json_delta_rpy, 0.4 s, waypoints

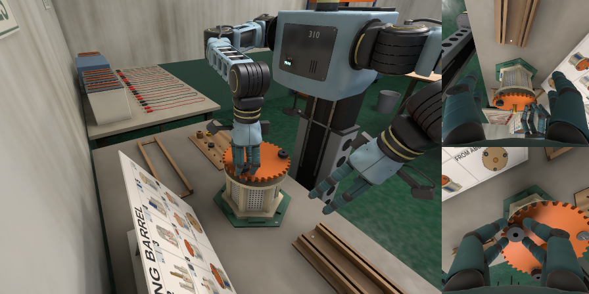R 426 144 188, 0 0 -100, -42 -91 1, 23, tips 18 -19 131, 19 19 131, -19 19 131, -19 -19 131. L 319 331 215, 7 -42 -91, 98 17 0, 112, tips 19 66 131, 19 -66 131, -19 -66 131, -19 66 131. Base. Camera 704 511 538, -42 -73 -54, -86 50 -1

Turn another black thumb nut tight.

{"right": {"position": {"x": 0.0, "y": -0.3, "z": -0.2}, "rotation": {"roll": 0.0, "pitch": 0.2, "yaw": 60.8}, "thumb": {"thumb_x": 0.1, "thumb_y": -0.1, "thumb_z": -0.1}, "index": {"index_x": 0.0, "index_y": 0.6, "index_z": 0.0}, "middle": {"middle_x": 0.0, "middle_y": 0.7, "middle_z": 0.0}, "ring": {"ring_x": 0.0, "ring_y": 0.7, "ring_z": -0.1}}, "left": {"position": {"x": 0.1, "y": -0.2, "z": 0.0}, "thumb": {"thumb_x": 0.0, "thumb_y": -0.6, "thumb_z": -0.1}, "index": {"index_x": 0.0, "index_y": -0.2, "index_z": 0.0}, "middle": {"middle_x": 0.0, "middle_y": -0.1, "middle_z": 0.2}, "ring": {"ring_x": 0.0, "ring_y": -0.1, "ring_z": 0.1}}, "base": {"forward": 0.0, "left": -0.1, "turn_left": 0.0}}
